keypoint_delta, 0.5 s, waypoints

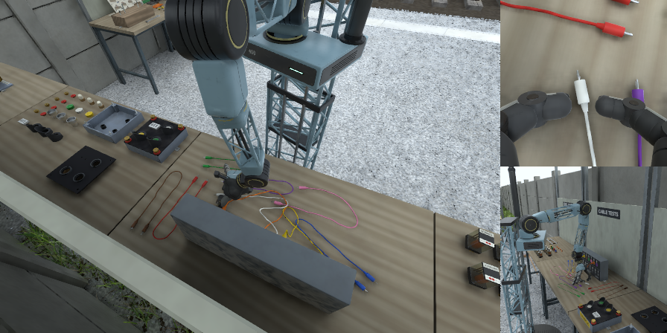R -147 829 518, -55 80 22, 26 -8 96, 23, tips 0 -24 158, 30 123 158, 0 22 160, -30 125 157. Camera 855, -2 78 62, 100 3 0

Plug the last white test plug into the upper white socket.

R496517502503500508497502488t500505500i500502499m500494500r500500500
